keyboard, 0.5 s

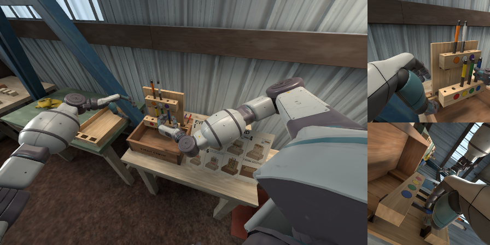R -87 490 545, 2 3 100, -100 1 2, 19, tips 21 38 153, 30 77 154, 6 78 155. L -337 476 601, 63 77 5, -37 36 -86, 69, tips 21 -13 153, 30 -102 154, 6 -103 154. Base. Head -32 44. Camera 735, 0 69 72, 100 0 0

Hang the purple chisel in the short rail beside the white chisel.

R> a1 r1 s19
